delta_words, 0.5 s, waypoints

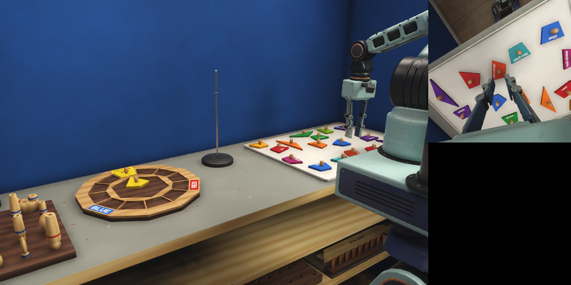R 491 357 1247, -2 100 0, -95 -2 -32, 29. Base. Camera 448, 0 30 95, 100 2 0

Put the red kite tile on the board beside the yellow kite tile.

R right 91 down 23 away 32 cw 9 tipright 1 B500500500
